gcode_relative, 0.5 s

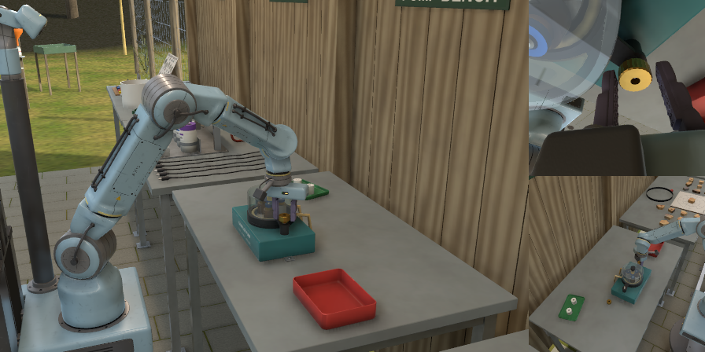R 547 17 113, 0 -1 -100, 79 -61 0, 35. Base. Camera 91 -1230 671, 30 90 -32, 95 -32 -1

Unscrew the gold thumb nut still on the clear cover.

G91 G1 X16.5 Y5.8 Z0.1 A-0.2 B-0.4 C-59.8 S35.0
